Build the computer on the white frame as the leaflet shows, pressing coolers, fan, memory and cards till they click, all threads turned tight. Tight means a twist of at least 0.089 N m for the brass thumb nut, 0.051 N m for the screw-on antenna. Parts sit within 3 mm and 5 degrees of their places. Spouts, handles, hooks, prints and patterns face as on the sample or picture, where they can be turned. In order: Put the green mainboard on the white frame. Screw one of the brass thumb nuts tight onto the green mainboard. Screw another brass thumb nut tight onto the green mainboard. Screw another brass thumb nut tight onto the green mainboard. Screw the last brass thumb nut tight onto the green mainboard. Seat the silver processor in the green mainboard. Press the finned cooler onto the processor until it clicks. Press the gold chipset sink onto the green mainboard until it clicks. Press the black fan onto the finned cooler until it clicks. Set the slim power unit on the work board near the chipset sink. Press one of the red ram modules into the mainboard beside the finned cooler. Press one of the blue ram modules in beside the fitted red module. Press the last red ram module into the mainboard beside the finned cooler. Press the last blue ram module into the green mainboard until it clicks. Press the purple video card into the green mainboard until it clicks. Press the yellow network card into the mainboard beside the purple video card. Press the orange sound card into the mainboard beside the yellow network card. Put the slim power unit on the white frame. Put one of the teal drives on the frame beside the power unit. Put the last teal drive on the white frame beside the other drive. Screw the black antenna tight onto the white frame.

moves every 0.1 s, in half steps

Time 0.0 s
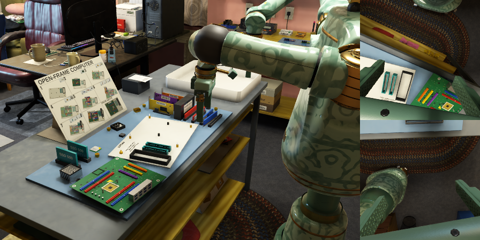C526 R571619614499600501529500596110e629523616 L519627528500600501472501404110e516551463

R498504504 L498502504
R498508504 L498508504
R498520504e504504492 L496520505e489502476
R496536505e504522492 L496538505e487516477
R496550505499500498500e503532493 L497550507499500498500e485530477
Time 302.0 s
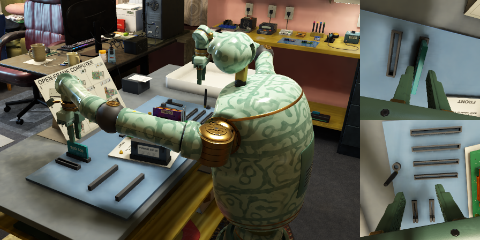C526 R525646659500600501468501405049e590614658 L402667552500600500547500588022e445619499

L503518498
L501530497497500499500
L496536500
L494536506
L494530506
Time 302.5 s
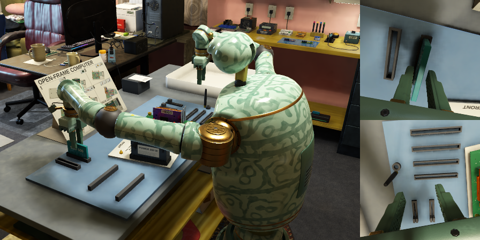C526 R525646659500600501468501405049e590614658 L403674552500600499547501588022e444622497

L493518504
hold
hold
L493504504500500500478
hold
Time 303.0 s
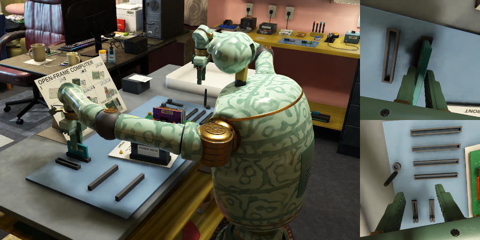C526 R525646659500600501468501405049e590614658 L403676552500600499547501588008e444623496

hold
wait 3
L493502504500500500500
L493500504
L493480504
L494454506
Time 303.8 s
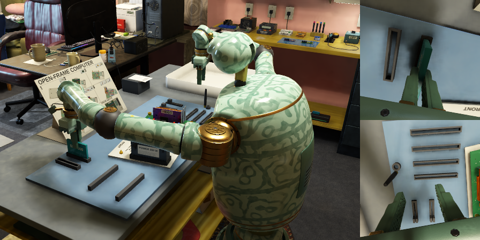C526 R525646659500600501468501405049e590614658 L403673551500600499547501588008e444622496

L494430506
L494414506
L504398507
L520394512500498500500
L548424516499496498500
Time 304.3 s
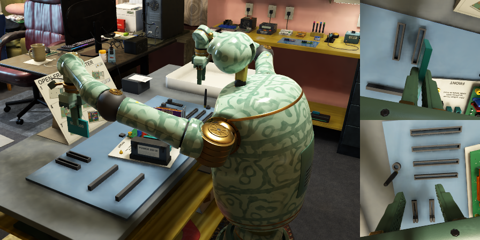C526 R525646659500600501468501405049e590614658 L407648553499600500546501589008e447608498

L574460521499494498500
L595482522499494498500
L610488525499494498500e493488456
L617492528501492497500
L617498528502492499500
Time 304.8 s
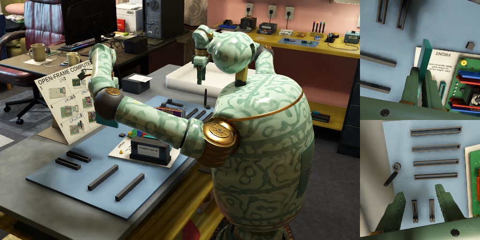C526 R525646659500600501468501405049e590614658 L435643559499600499541501591008e446605492

L616502527502492499500
L617504528501492497500
L617508528501492497500
L617514528499494498500
L606520525499494498500
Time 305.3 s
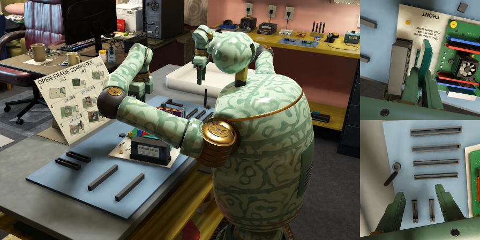C526 R525646659500600501468501405049e590614658 L466644565499600499535501594008e447606497

L591530523501494497500
L564566517
L538598511502498499500e495568519
L517598506
L505576504
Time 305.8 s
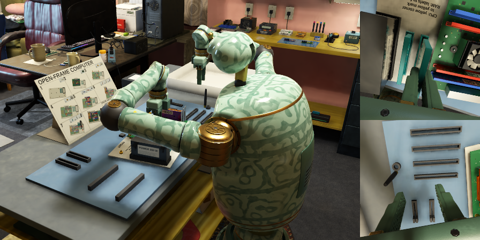C526 R525646659500600501468501405049e590614658 L479663568499600500532500595008e447620504

L500542500
L498516501
hold
hold
L498506501499500498500
L498510501498500497500
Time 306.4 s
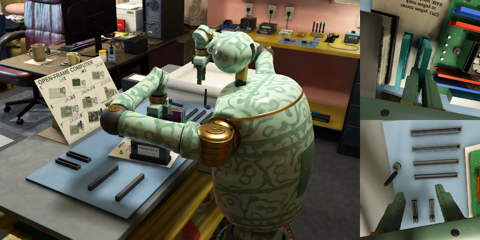C526 R525646659500600501468501405049e590614658 L479667568500600500532500595008e447623504

L498510501
L499510503
L499512503
L499518503
L498524501
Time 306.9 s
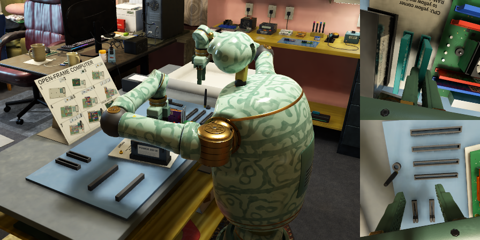C526 R525646659500600501468501405049e590614658 L479669568501600499532500595008e447625504

L498526501
L498522501
L498516501
hold
hold
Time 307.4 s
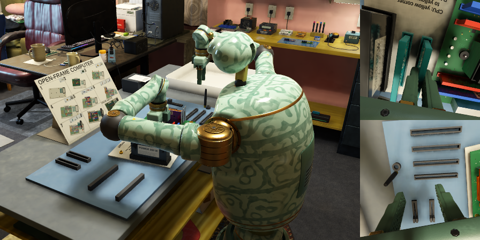C526 R525646659500600501468501405049e590614658 L479674568501600500532500595008e447628504

L497504504
hold
L497504502499500498511
L498504501
hold
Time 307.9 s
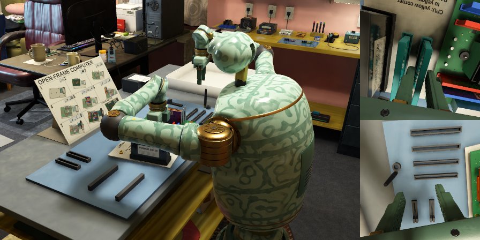C526 R525646659500600501468501405049e590614658 L479674568501600499532500595019e447628504

hold
hold
hold
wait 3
R500508509499496498479 L497490502
R506516522499490498500 L497474502
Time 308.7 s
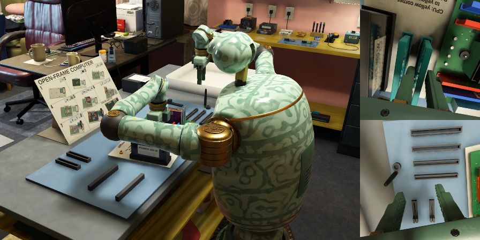C526 R525647659501600501469501405043e590614658 L479673568501600499532500595019e447628504

R512528542498480501500 L497460504
R519538558498472501500 L498454501
R524544567500470500500 L492452491
R522542563500470500500 L482452476
R516532548500476500500 L467456450
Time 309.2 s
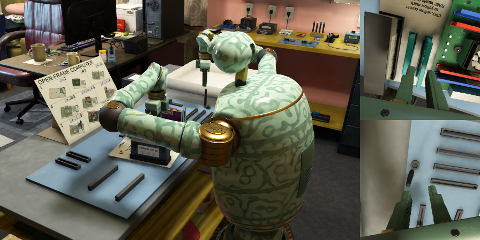C526 R531656673500600500491500400028e595618657 L477660565501600500532500595019e446619501

R508520530502486499500 L454462427
R502512515502494499500 L443468406
L439470395e486480382
L437474391
L435478392
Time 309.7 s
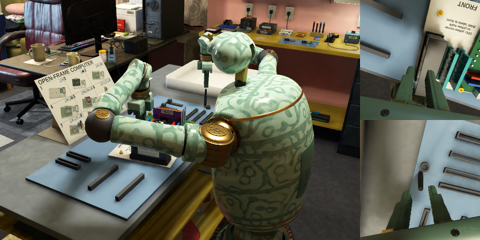C526 R532658677500600500498500400028e596619657 L464651541501600500532500595019e442615474

L435480392498500501500
L437480391
L436482389
L434486390
L434488390
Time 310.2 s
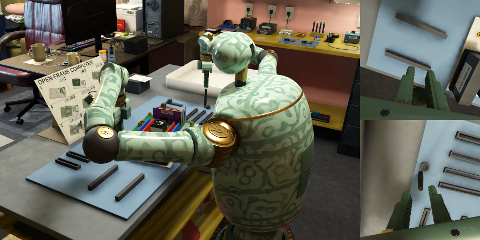C526 R532658677500600500498500400028e596619657 L447645512501600500532500595019e449612444

L434488390
L436492389
L438496393
L440502401
L447508413
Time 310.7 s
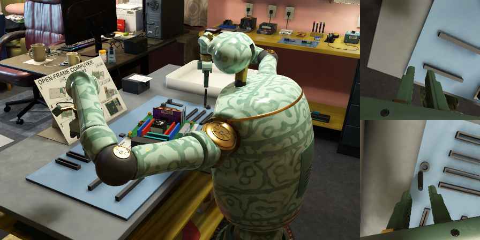C526 R532658677500600500498500400028e596619657 L432643483501600500532499595019e461614425

L460518437
L474526462
L486520483
L493510495
hold
